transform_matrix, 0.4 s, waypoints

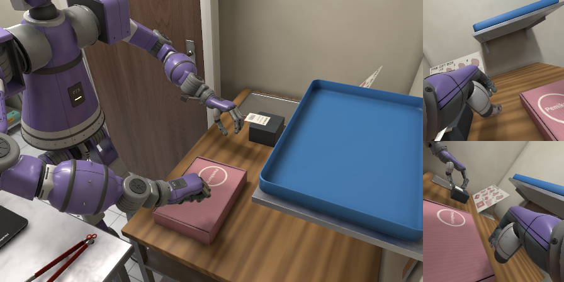R 526 -43 133, 21 37 -90, 45 78 43, 0, tips 21 44 80, 17 48 125, 6 43 74, -10 40 66. L 450 274 135, 46 -26 -85, -89 -16 -43, 29, tips 15 -27 124, 21 -72 125, 4 -68 125, -12 -70 122. Base. Camera 893 -537 818, -43 66 -62, 86 51 -4
right matrix: -0.866 0.453 0.212 0.526 0.501 0.781 0.373 -0.043 0.003 0.429 -0.903 0.133; gripper: 0.000; thumb: 0.021 0.044 0.080; index: 0.017 0.048 0.125; middle: 0.006 0.043 0.074; ring: -0.010 0.040 0.066
left matrix: 0.020 -0.888 0.459 0.450 -0.953 -0.156 -0.261 0.274 0.303 -0.433 -0.849 0.135; gripper: 0.029; thumb: 0.015 -0.027 0.124; index: 0.021 -0.072 0.125; middle: 0.004 -0.068 0.125; ring: -0.012 -0.070 0.122
base: 0.000 0.000 0.000

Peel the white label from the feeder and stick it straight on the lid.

right matrix: -0.865 0.454 0.213 0.526 0.501 0.781 0.372 -0.043 0.003 0.429 -0.903 0.133; middle: 0.006 0.044 0.075
left matrix: 0.025 -0.736 0.677 0.413 -0.986 -0.130 -0.105 0.370 0.165 -0.665 -0.729 0.136; gripper: 0.030; thumb: 0.015 -0.024 0.124; index: 0.021 -0.070 0.125; middle: 0.004 -0.069 0.126
